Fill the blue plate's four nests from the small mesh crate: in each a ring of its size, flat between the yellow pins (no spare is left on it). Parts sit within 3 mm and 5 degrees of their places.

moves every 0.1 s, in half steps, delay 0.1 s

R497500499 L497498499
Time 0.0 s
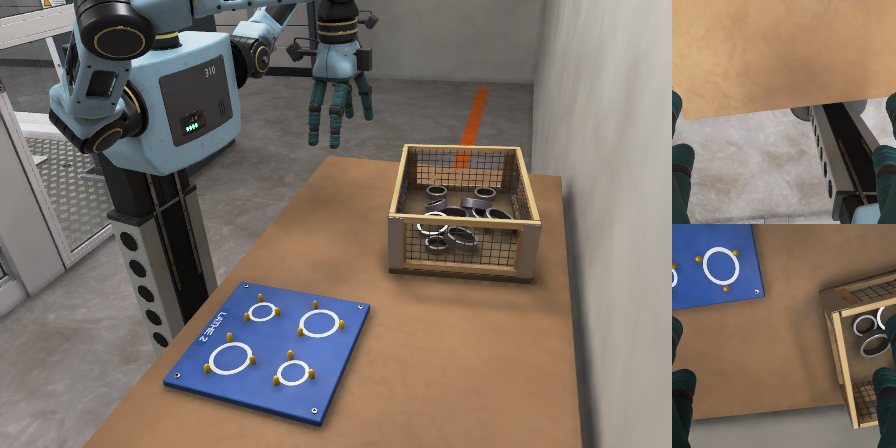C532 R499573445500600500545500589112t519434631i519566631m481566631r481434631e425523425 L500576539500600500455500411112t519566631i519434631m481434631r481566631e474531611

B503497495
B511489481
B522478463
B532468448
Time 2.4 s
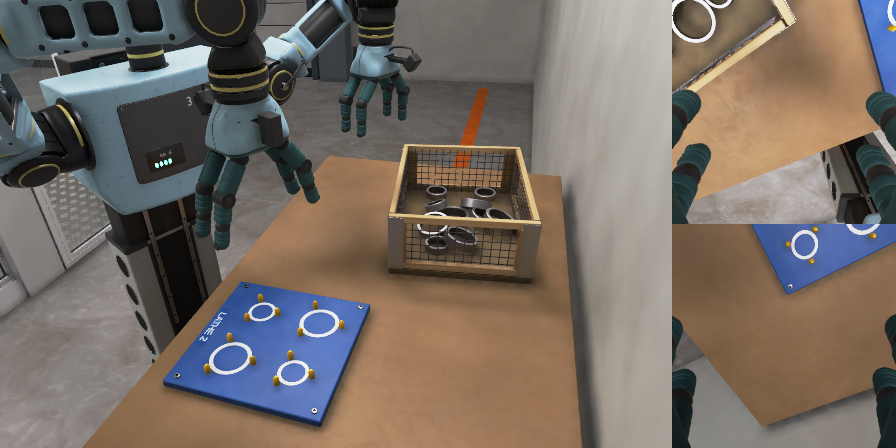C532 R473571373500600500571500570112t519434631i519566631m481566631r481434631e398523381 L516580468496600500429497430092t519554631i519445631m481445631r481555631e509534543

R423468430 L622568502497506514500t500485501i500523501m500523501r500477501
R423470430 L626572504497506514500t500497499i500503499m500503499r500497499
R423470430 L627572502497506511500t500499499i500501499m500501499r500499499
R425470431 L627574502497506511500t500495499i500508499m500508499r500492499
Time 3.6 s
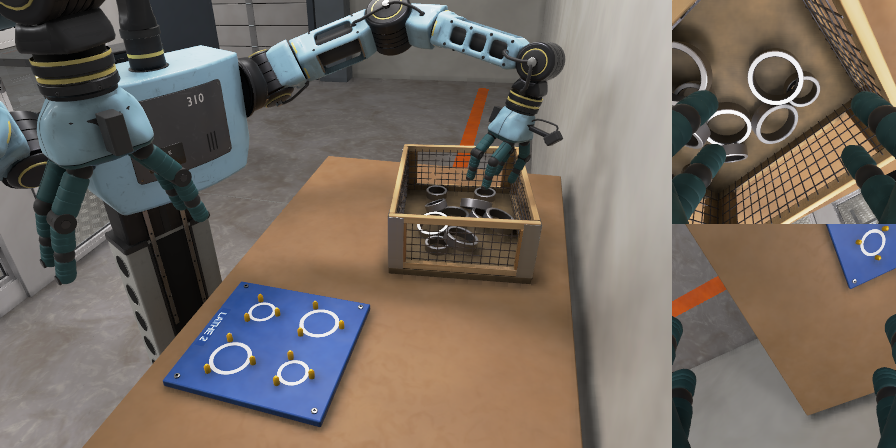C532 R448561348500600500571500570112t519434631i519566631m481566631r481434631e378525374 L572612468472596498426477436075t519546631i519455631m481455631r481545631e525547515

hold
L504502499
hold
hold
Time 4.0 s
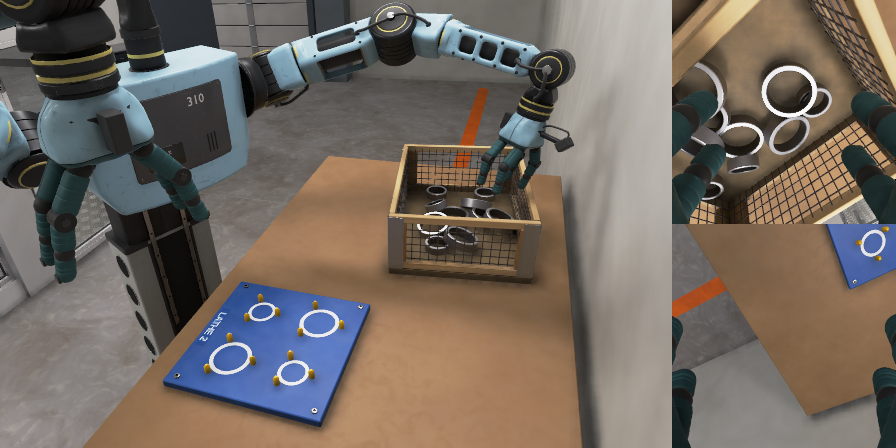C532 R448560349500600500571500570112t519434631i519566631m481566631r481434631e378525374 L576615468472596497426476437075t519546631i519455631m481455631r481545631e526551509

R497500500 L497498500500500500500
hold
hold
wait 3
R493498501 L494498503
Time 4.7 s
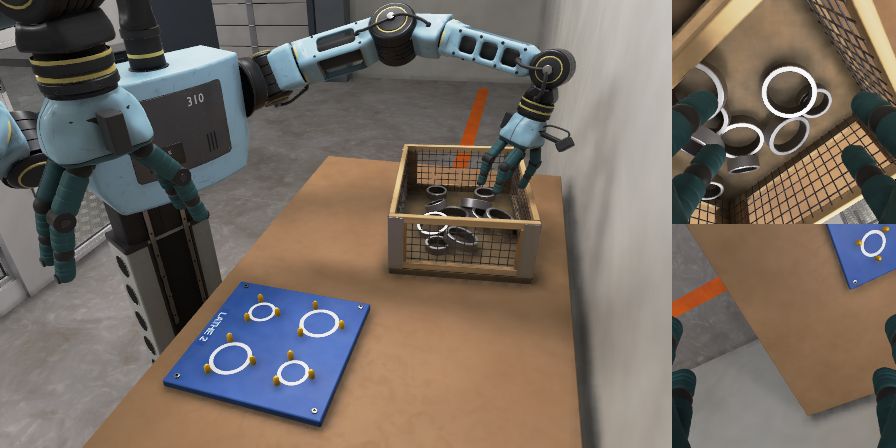C532 R448560349500600500571500570112t519434631i519566631m481566631r481434631e378525374 L576614468472596497426476437075t519546631i519455631m481455631r481545631e526551509

hold
hold
L494496503
hold
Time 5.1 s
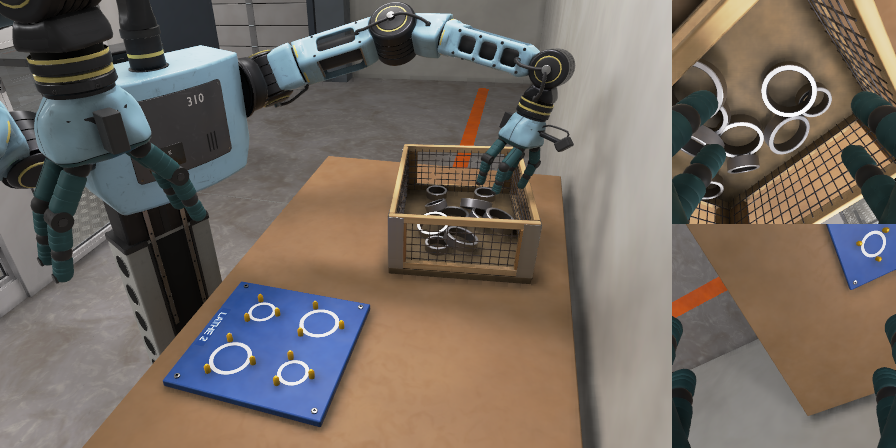C532 R447560349500600500571500570112t519434631i519566631m481566631r481434631e378525374 L576614468472596497426476437075t519546631i519455631m481455631r481545631e526551509

hold
L497498500
L490508501
L479528507
L463552514
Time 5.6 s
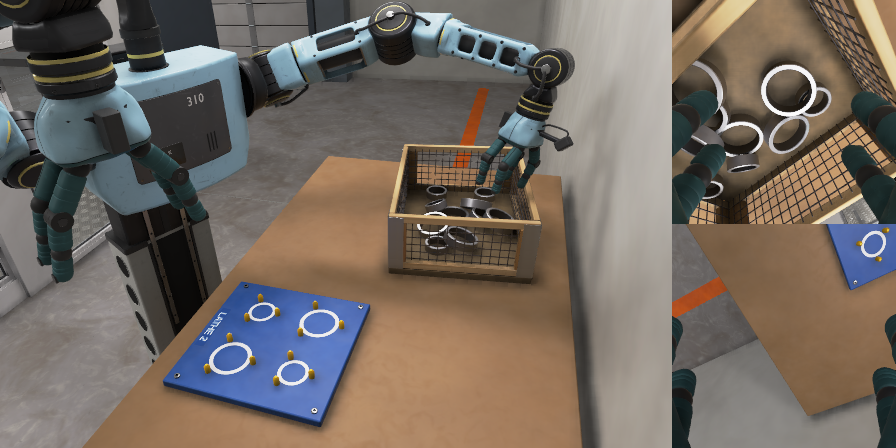C532 R447560349500600500571500570112t519434631i519566631m481566631r481434631e378525374 L576614468472596497426476437075t519546631i519455631m481455631r481545631e526551510

L449574520501500501500
L442588522e497504540
L442594519
L449592514
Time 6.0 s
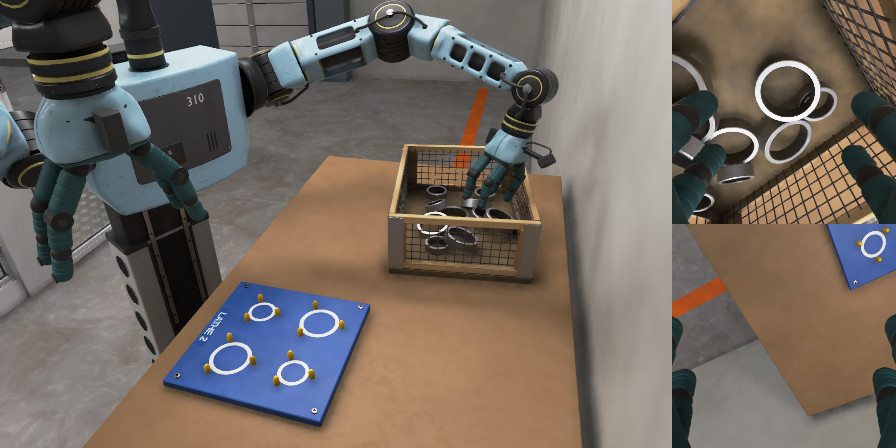C532 R447560349500600500571500570112t519434631i519566631m481566631r481434631e378525374 L570625470472596498426477437075t519546631i519455631m481454631r481546631e526551516

L458586509
L466576506
L473566502e504514490
L479554502e504508482
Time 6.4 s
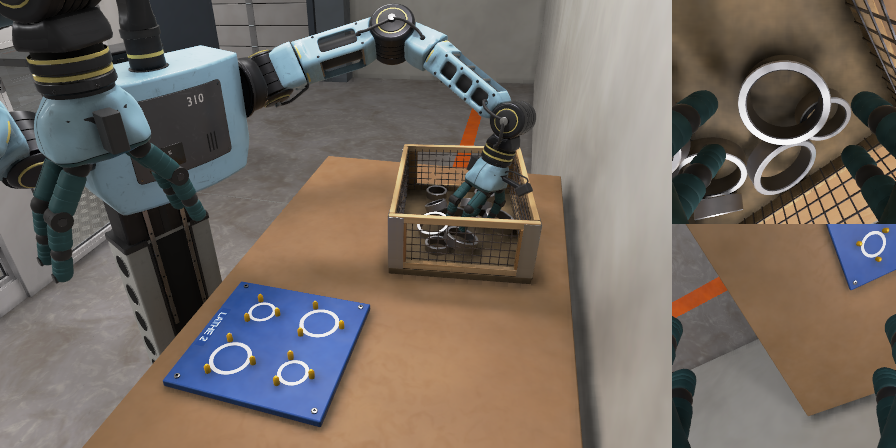C532 R447560349500600500571500570112t519434631i519566631m481566631r481434631e378525374 L562641472471596498426477437075t519546631i519455631m481454631r481546631e527554519

Re504494504 L483540500
L487528501
hold
L496506501
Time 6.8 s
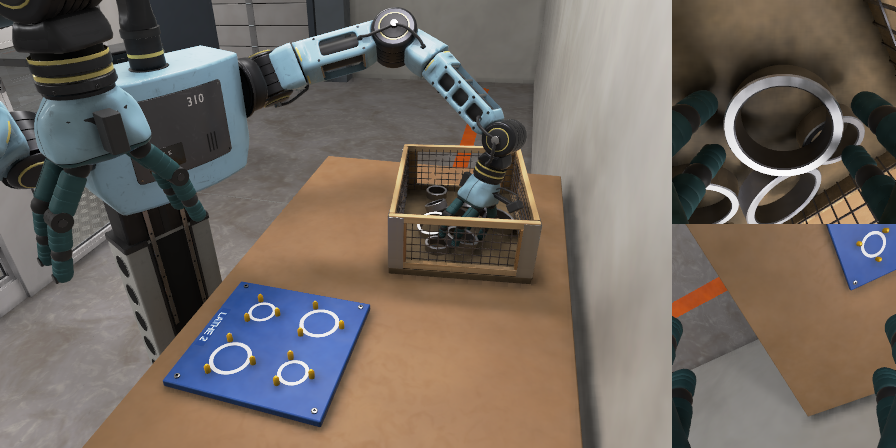C532 R447560348500600500571500570112t519434631i519566631m481566631r481434631e378525374 L560647472471596498426477437075t519546631i519455631m481454631r481546631e527554517

hold
hold
Lt500496500i500506500m500505500r500495500
Lt500489500i500513500m500513500r500487500
Lt500489500
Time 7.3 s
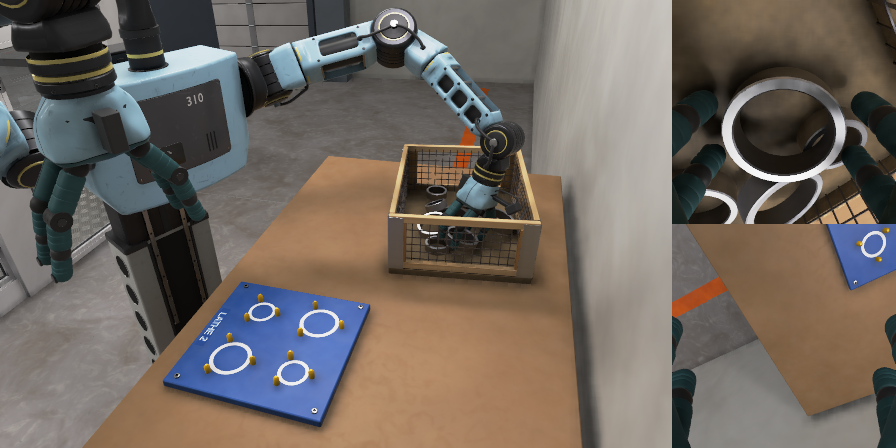C532 R447560349500600500571500570112t519434631i519566631m481566631r481434631e378525375 L560648472472596498426477437074t519545631i519455631m481455631r481545631e527555517

Lt500498500i500505500m500504500r500496500
Lt500489498i500519497m500518497r500481497
Lt500476494i500537489m500536489r500463489
L497496500t500467490i500549480m500548480r500451480
L500488500r500453480
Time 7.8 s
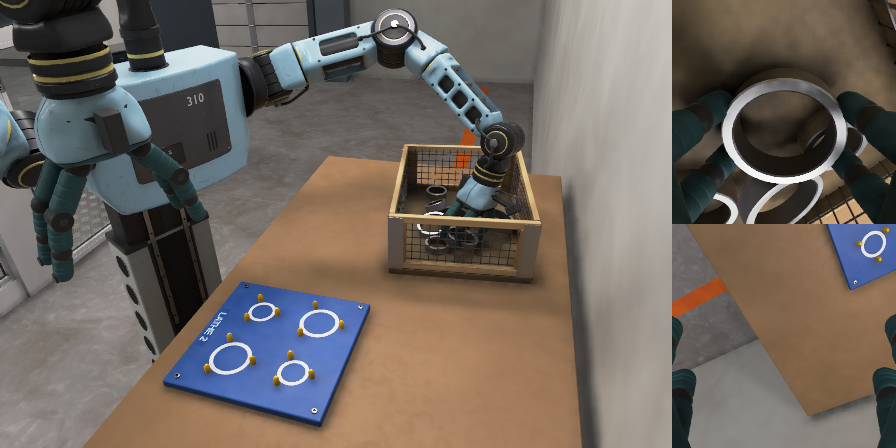C532 R447560349500600500571500570112t519434631i519566631m481566631r481434631e378525375 L560648472471596498426476437056t519536630i519464631m481465631r481535631e527555517

L503476500t499471492i500547481m500545482r500455482
L504456501500500497500t499473493i500544483m500543483r500458483
L503436503499500493500t499475494i500542485m500541485r500459485
L493416516496498484500i500541486m500540486r500460486
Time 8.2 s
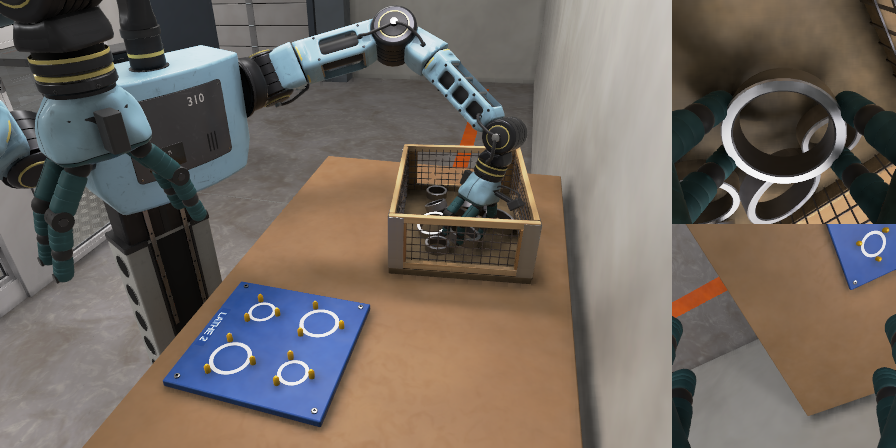C532 R448560349500600500571500570112t519434631i519566631m481566631r481434631e378525375 L561645472472596498426477437055t519535630i519464631m481465631r481535631e527554518

L480402531494498477500t499476494i500540486m500539486r500461486
L466396548493498470500
L454398558491498469500
L449406560491500469500
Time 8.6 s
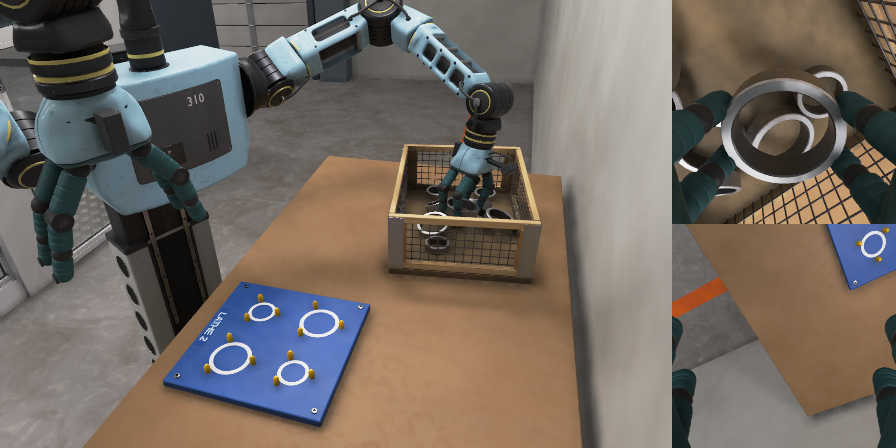C532 R447560349500600500571500570112t519434631i519566631m481566631r481434631e378525375 L558630477485599494424485437055t519535630i519464631m481465631r481535631e521546531

L449416557493500470500
L456428550493500473500t499477495m500539487r500462487
L462438544494500477500
L472456534497500486500
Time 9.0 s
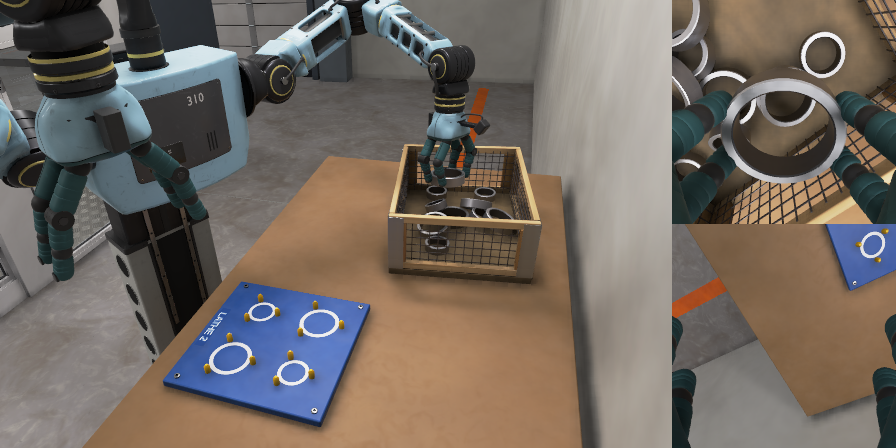C532 R447560349499600500571500570112t519434631i519566631m481566631r481434631e378525375 L552616486502599489422495437055t519536630i519464631m481465631r481535631e509543551

L482474521
hold
hold
hold
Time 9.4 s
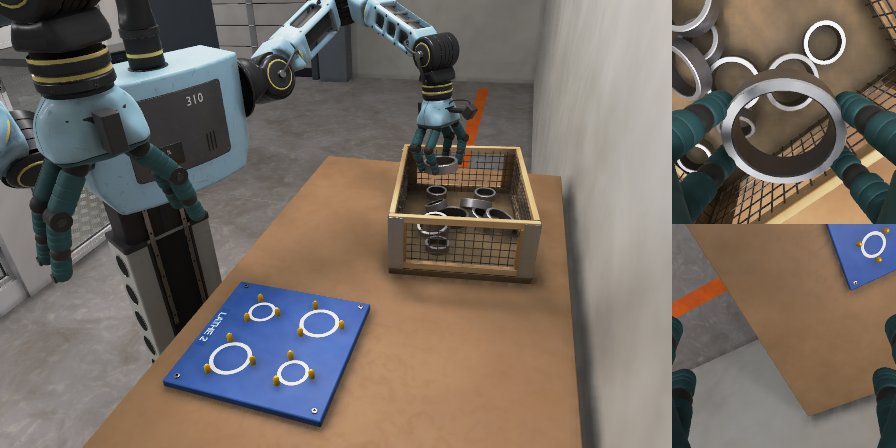C532 R447560349500600500571500570112t519434631i519566631m481566631r481434631e378525374 L549612489507599488422498437055t519536630i519464631m481465631r481535631e501539555

hold
hold
Le509536514
Le514566525
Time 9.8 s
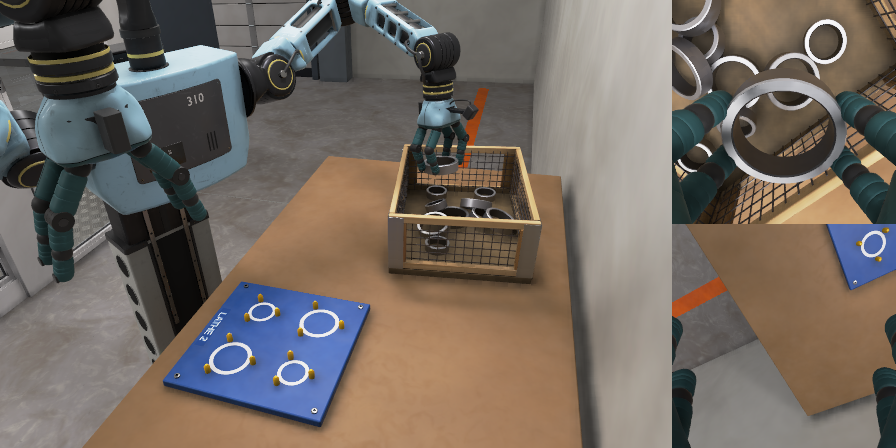C532 R447560349500600500571500570112t519434631i519566631m481566631r481434631e378525375 L550612489506599488422497437055t519536630i519464631m481465631r481535631e501539555

Le519590530
Le519592524
L497498500501500499500e518582513
Le516570507
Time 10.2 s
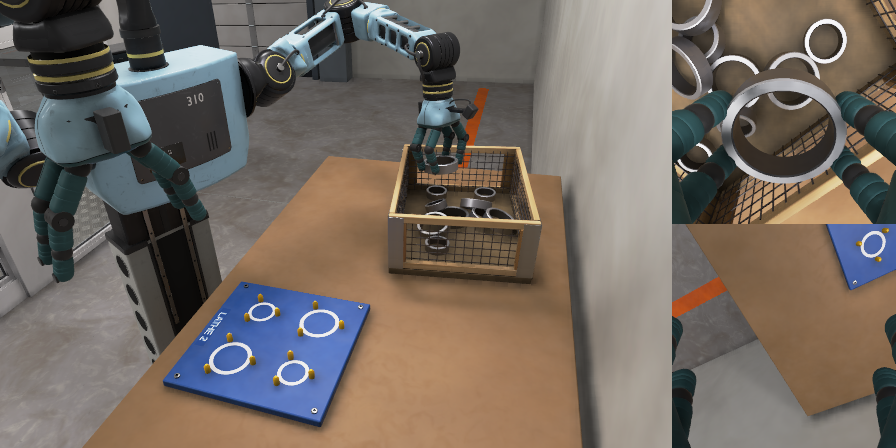C532 R448560349500600500571500570112t519434631i519566631m481566631r481434631e378525375 L550612489506599488422497437055t519536630i519464631m481465631r481535631e503550560

Le513560504
Le511554503
Le511544497
Le508538500
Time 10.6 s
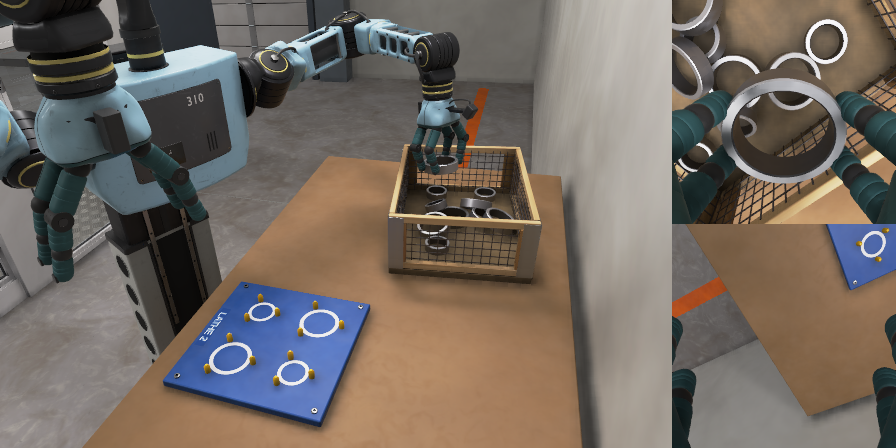C532 R447560349500600500571500570112t519434631i519566631m481566631r481434631e378525375 L549612489507599488422498437055t519536630i519464631m481465631r481535631e505560561

Le510532496
Le508530497
Re501502499 Le506528497
hold
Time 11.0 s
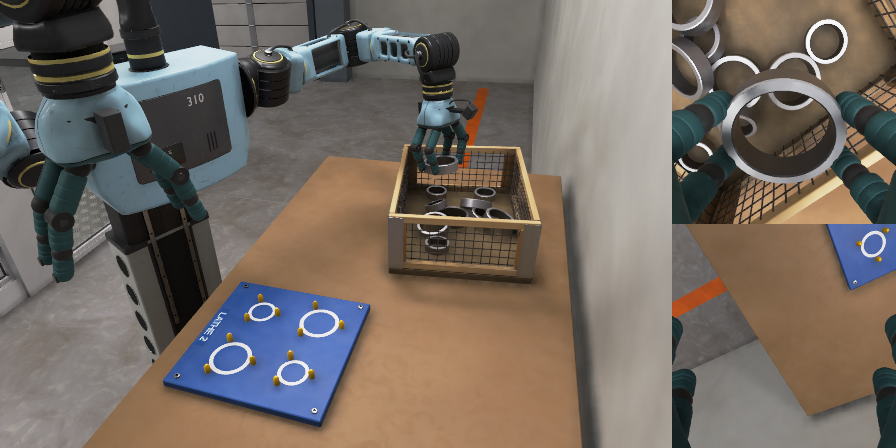C532 R447560349500600500571500570112t519434631i519566631m481566631r481434631e378525375 L550612489507599488422498437055t519536630i519464631m481465631r481535631e506566561

hold
hold
Lt499476495i501541486m501539486r501461486
hold
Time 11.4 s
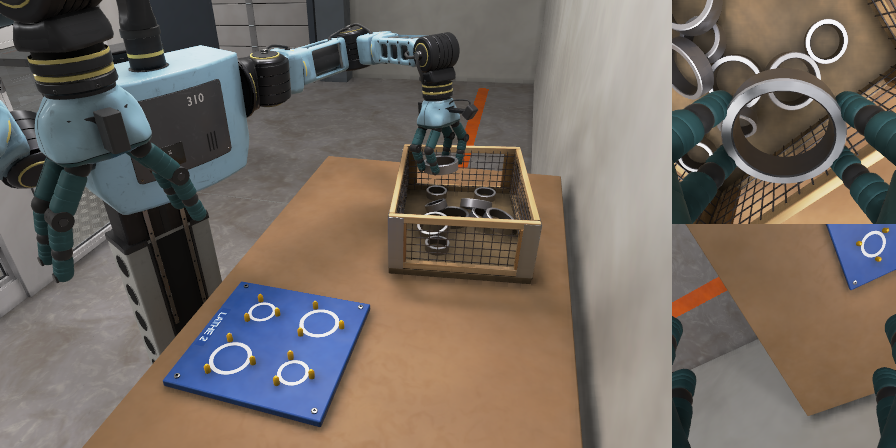C532 R447560349500600500571500570112t519434631i519566631m481566631r481434631e378525374 L550613489507599488422498437055t519536630i519464631m481465631r481535631e506568561

hold
L477496483500494500500
L459498465501488501500
L432498441500482503500
L415498427501476504500
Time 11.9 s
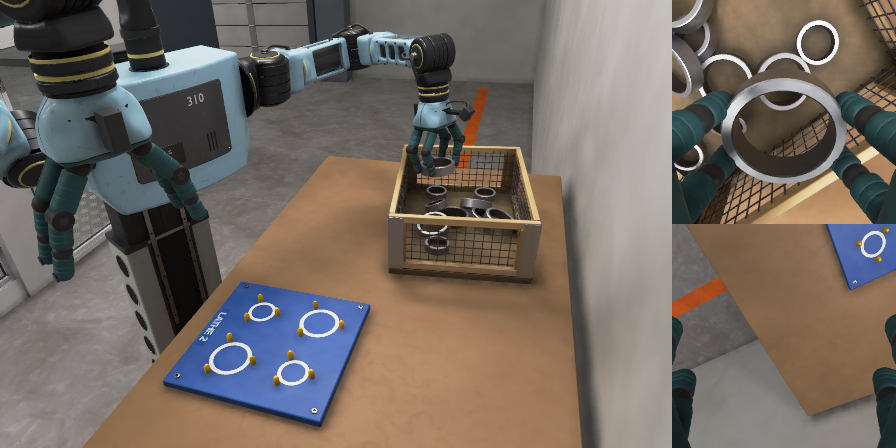C532 R448560349500600500571500570112t519434631i519566631m481566631r481434631e378525374 L546613486507599489425498434055t519536630i519464631m481465631r481535631e507568560

L401498413501472504500
L393498409501470507500
L389498404500470506500
Re503500500 L389500404500468506500e560500411
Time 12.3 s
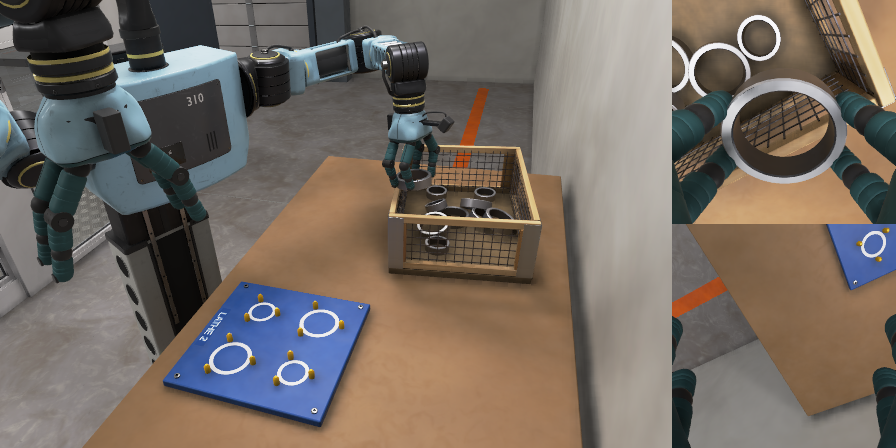C532 R447560349500600500571500570112t519434631i519566631m481566631r481434631e378525374 L531613472506599491436497423055t519536630i519464631m481465631r481535631e513568554

L389504404501468504500
L389508404501468504500
L389514404503468506500
L389520404501468507500
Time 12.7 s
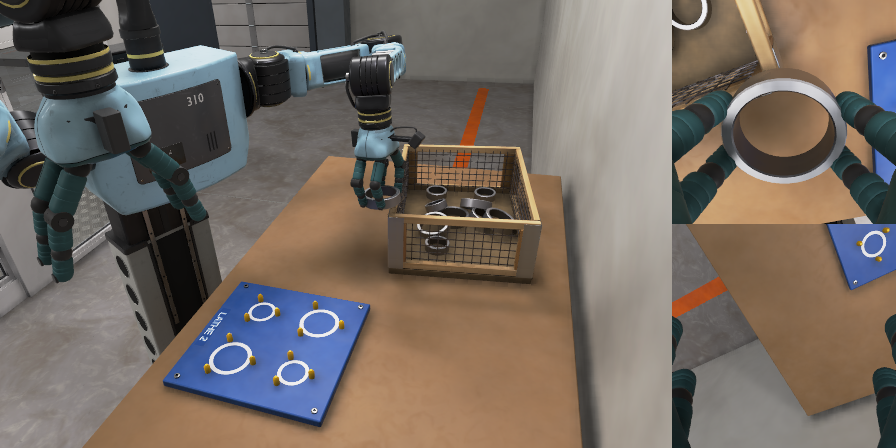C532 R447560349500600500571500570112t519434631i519566631m481566631r481434631e378525374 L514614457505600493451497413055t519536630i519464631m481465631r481535631e523568538

L391526406500470506500e530506356
L391530406500470506500e518508354
L392534407501470504500e505508350
L393536409501470504500
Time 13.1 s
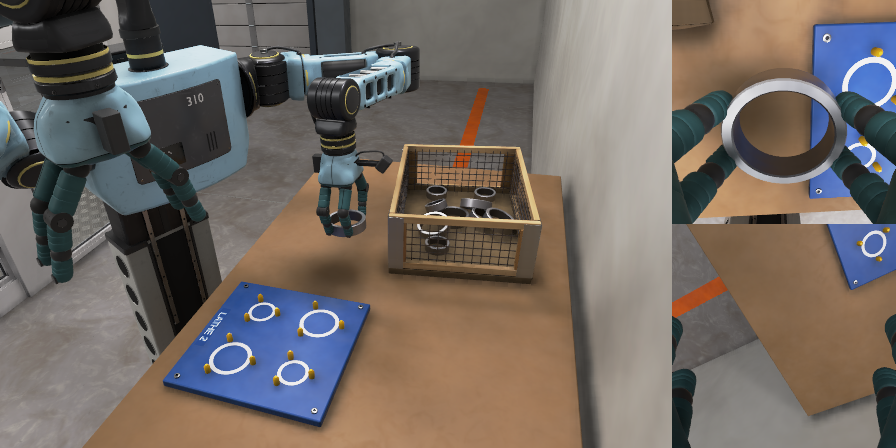C532 R447560348500600500571500570112t519434631i519566631m481566631r481434631e378525374 L497618441503600495466497406055t519536630i519464631m481465631r481535631e529569515

L393540409501470504500
L393542409501470504500
L393542409501468504500
L395542407500468503500
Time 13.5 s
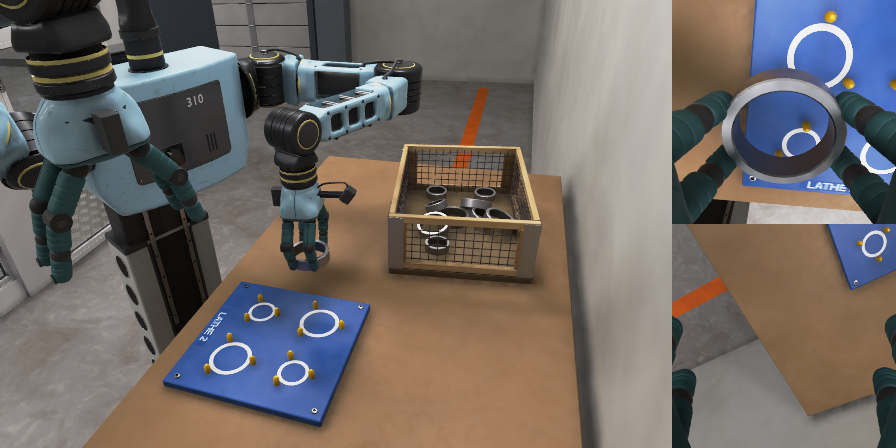C532 R447560348500600500571500570112t519434631i519566631m481566631r481434631e378525375 L480625426502600498483498401055t519536630i519464631m481465631r481535631e526572491

L393542409500470503500
L396542409500470503500
L399542414500472503500
L406542418500472503500
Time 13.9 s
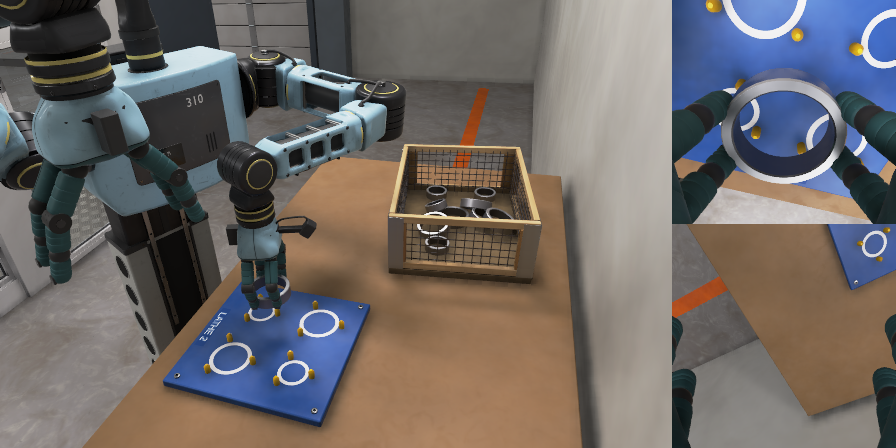C532 R447560348500600500571500570112t519434631i519566631m481566631r481434631e378525375 L463632412501600500500500400055t519536630i519464631m481465631r481535631e516576470

L418540427500476503500i501541485m501539486r501461486
L430540440499478501500
L450538456499484501500
L470538473
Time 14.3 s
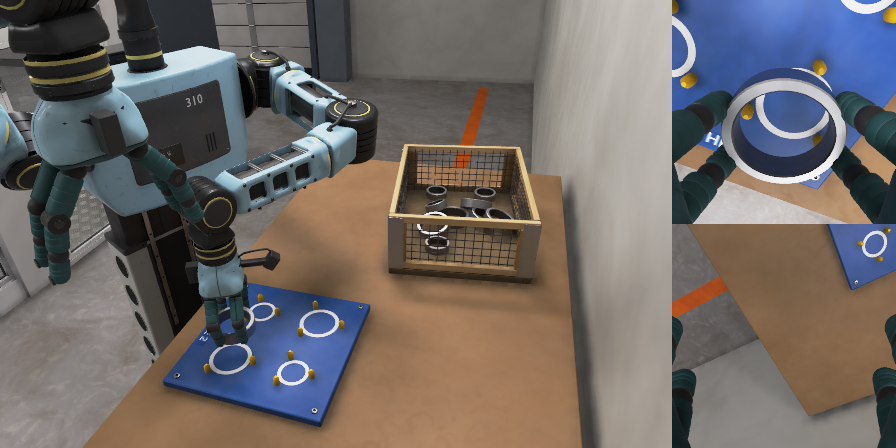C532 R447560348500600500571500570112t519434631i519566631m481566631r481434631e378525375 L450639400500600502514501401055t519536630i519464631m481465631r481535631e502580457

L486526489
hold
hold
hold
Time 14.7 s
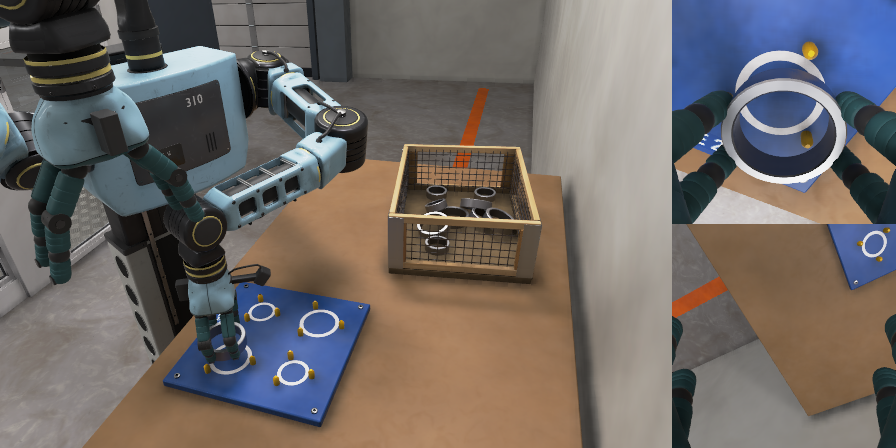C532 R447560348500600500571500570112t519434631i519566631m481566631r481434631e378525375 L447643397500600501517501401055t519536630i519464631m481465631r481535631e498582454

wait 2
Li501541485m501540486r501461486
L504500504i501541485m501540486r501461486
Li501541485m501539486r501461486
Li501541485m501539486r501461486
Li501541485m501540486r501461486
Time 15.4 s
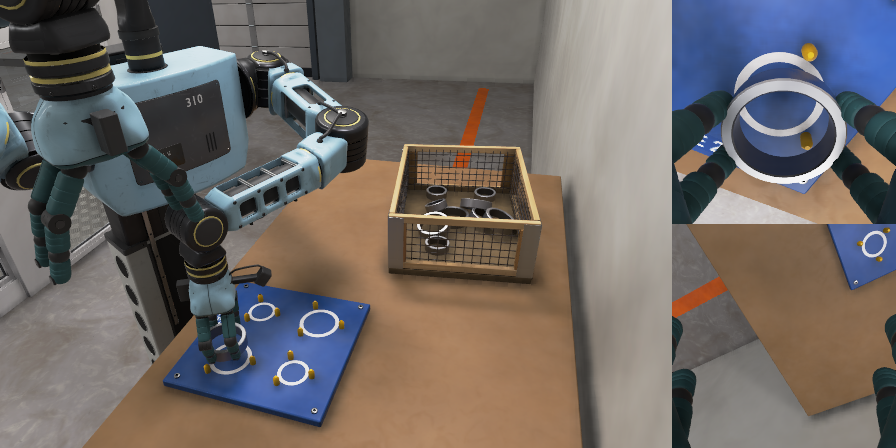C532 R447560348500600500571500570112t519434631i519566631m481566631r481434631e378525375 L447643397500600501517501401055t519536630i519464631m481465631r481535631e498582454

Li501541485m501540486r501461486
Li501541485m501540486r501461486
Li501541485m501539486r501461486
L500502503500498500500i501541485m501539486r501461486
L500512506i501541485m501540486r501461486
L500522508499496501500i501541485m501540486r501461486
L500528508i501541485m501540486r501461486
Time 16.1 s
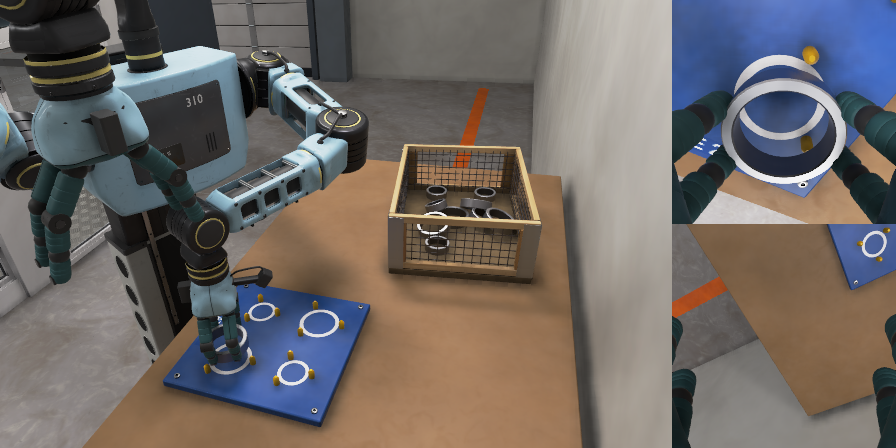C532 R447560348500600500571500570112t519434631i519566631m481566631r481434631e378525375 L447645397500600501517501402055t519536630i519464631m481465631r481535631e498583454

L500528508i501541485m501540486r501461486
L500524506499498499500i501541485m501540486r501461486
L500520503i501541485m501540486r501461486
L500516503i501541485m501540486r501461486
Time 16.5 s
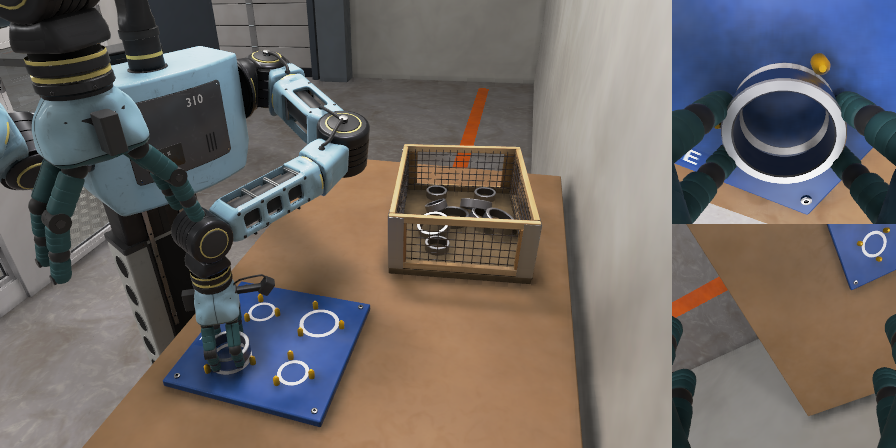C532 R447560348500600500571500570112t519434631i519566631m481566631r481434631e378525375 L448650398499600500519500402055t519536630i519464631m481465631r481535631e498585455

L499512501i501541485m501540486r501461486
Li501541485m501540486r501461486
L500502503i501541485m501540486r501461486
Li501541485m501539486r501461486
Li501541485m501540486r501460486
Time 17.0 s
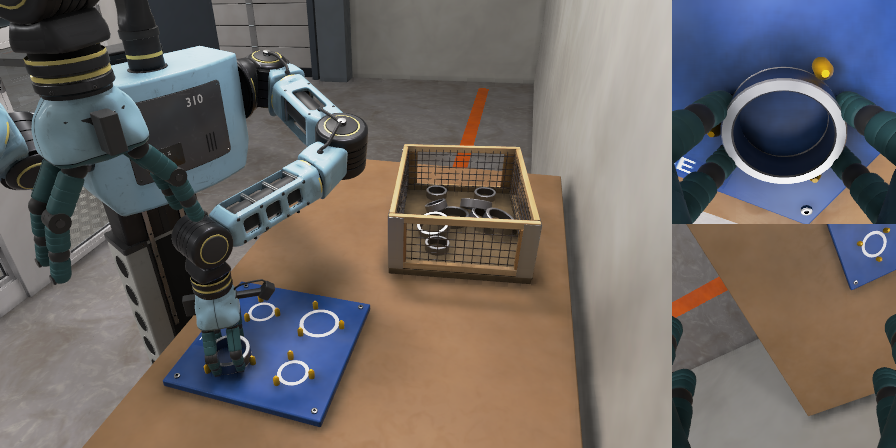C532 R447560348500600500571500570112t519434631i519566631m481566631r481434631e378525375 L447651398500600500519500402055t519536630i519464631m481465631r481535631e498586455

Li501541485m501540485r501460485
L500502503t499480497i501534490m501533490r501467490
Lt500492499i501514498m501513498r501487498
Lt500501500i500499500m500499500r500501500
Lt500503500i500497500m500497500r500503500
Lt500504500i500495500m500495500r500504500
Lt500507500i500493500m500492500r500507500
Li500493500r500507500
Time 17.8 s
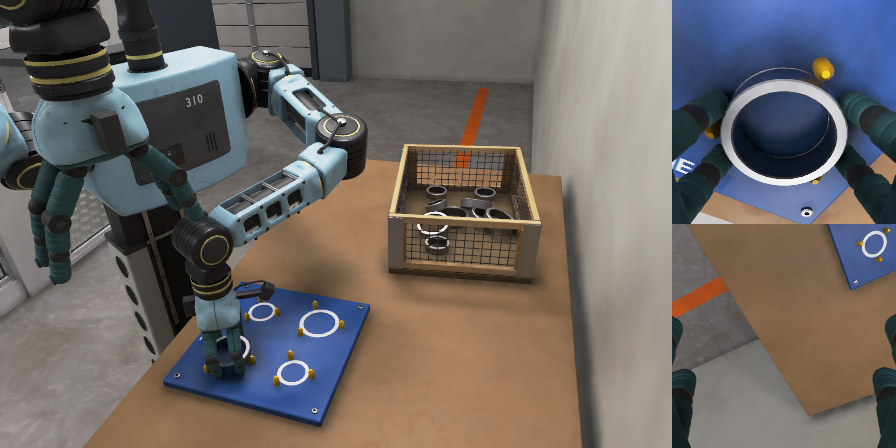C532 R447561348500600500571500570112t519434631i519566631m481566631r481434631e378525375 L447652398500600500519500402066t519541631i519459631m481460631r481540631e498586455

Lt500503500i500497500m500496500r500504500
L500496503
L501480504
L503462506
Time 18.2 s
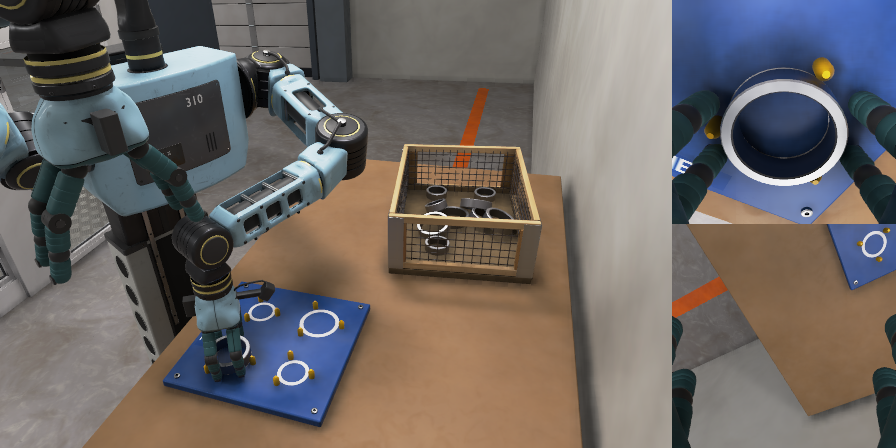C532 R447560348500600500571500570112t519434631i519566631m481566631r481434631e378525375 L447652398500600500519500402072t519544631i519456631m481456631r481544631e498586455

L517440517500494500500
L536426532500486500500
L561422552500476500500
L581426566501470501500
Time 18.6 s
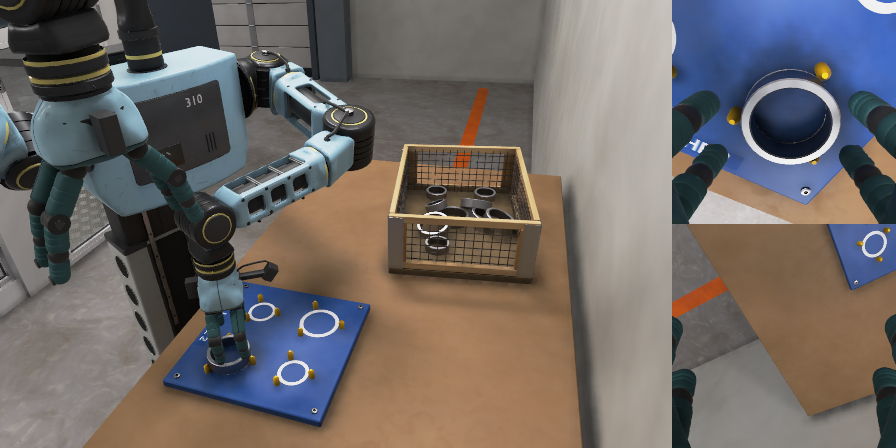C532 R447560348500600500571500570112t519434631i519566631m481566631r481434631e378525375 L451642401500600500523500403072t519544631i519456631m481456631r481544631e501583456

L597434576501464501500
L604442583503462500500
L607446586503460500500
L605450587503458500500
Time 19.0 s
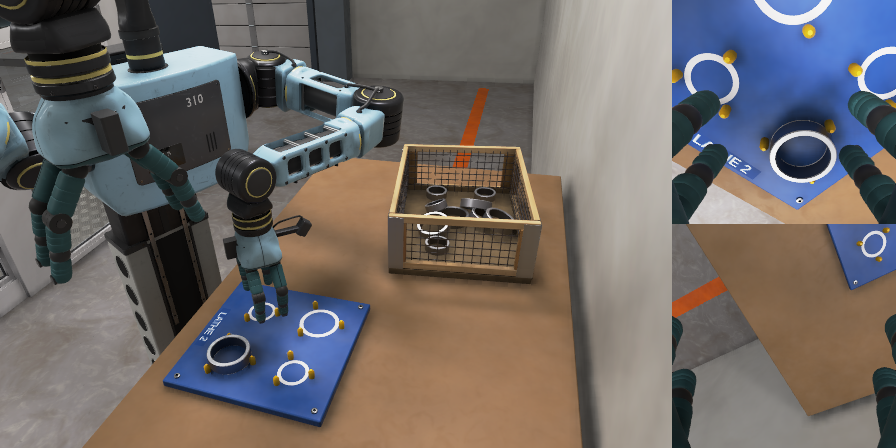C532 R447560348500600500571500570112t519434631i519566631m481566631r481434631e378525375 L466632412499600499541499409072t519544631i519456631m481456631r481544631e514578468

L605452587503458500500
L607452589503458500500
L608452587503458500500
L608454587503458500500
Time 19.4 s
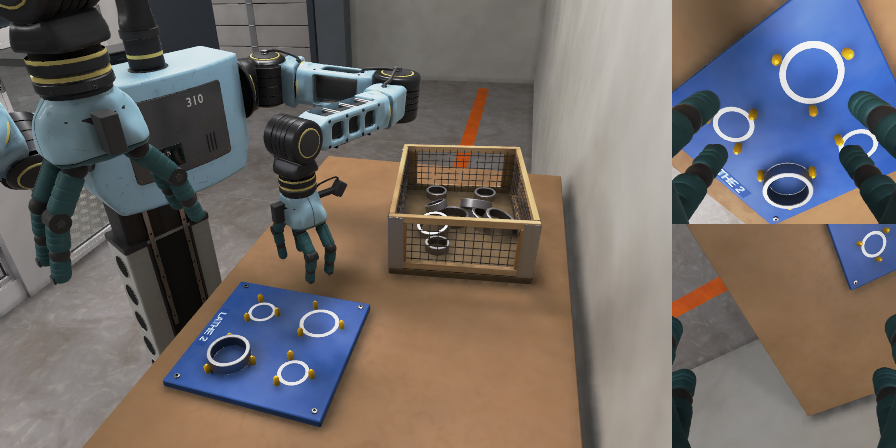C532 R447560348500600500571500570112t519434631i519566631m481566631r481434631e378525374 L483624426499600499561500421072t519544631i519456631m481456631r481544631e525575487

L609458589503458500500
L609462589503458500500
L611466590504458499500
L611470590504458499500
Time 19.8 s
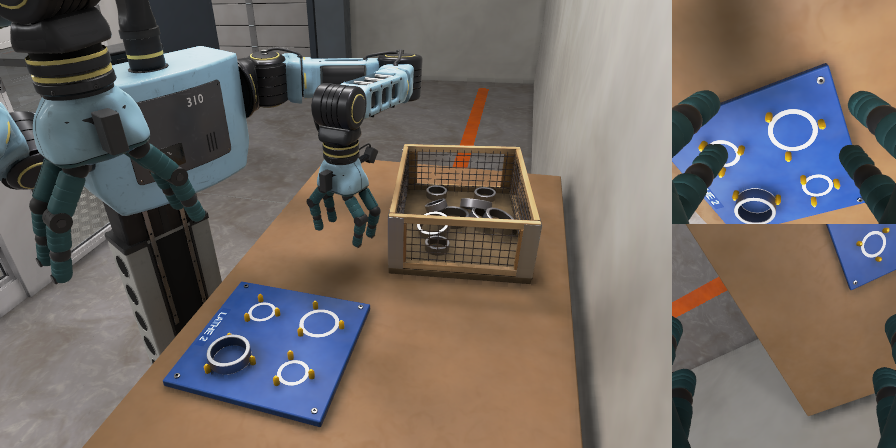C532 R447560348500600500571500570112t519434631i519566631m481566631r481434631e378525375 L500617439499600499578500437072t519544631i519456631m481456631r481544631e529572508

L611476590503458500500
L611482590503456500500
L612488591501456499500
L612494591501456499500
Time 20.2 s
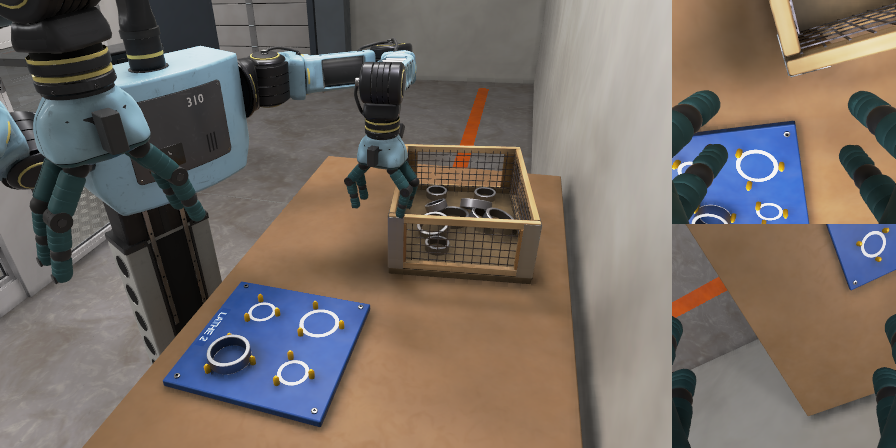C532 R447560349500600500571500570112t519434631i519566631m481566631r481434631e378525374 L518614453498600500590501457072t519544631i519456631m481456631r481544631e527570527

L611502590501458499500
L608508587501458499500
L598518580501462499500
L585526570501466499500
